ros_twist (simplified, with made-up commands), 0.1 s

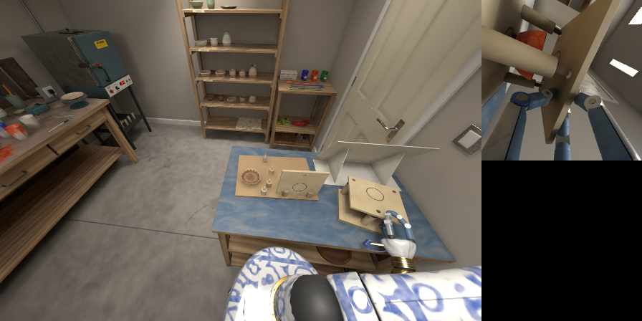R 379 -383 124, 97 -7 24, -25 -6 97, 3, tips 0 -14 145, 5 5 146, -5 6 146. Base. Camera 21 160 720, 70 9 -71, 12 -99 0

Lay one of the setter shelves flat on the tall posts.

twist: {linear: {x: -0.008, y: -0.002, z: -0.042}, angular: {x: 0.00, y: 0.09, z: -0.05}}
gripper: {position: 0.039}
thumb: {thumb_x: 0.000, thumb_y: 0.000, thumb_z: 0.000}
index: {index_x: 0.000, index_y: 0.000, index_z: 0.000}
middle: {middle_x: 0.000, middle_y: 0.000, middle_z: 0.000}
cmd_vel: {linear: {x: 0.000, y: 0.000}, angular: {z: 0.00}}
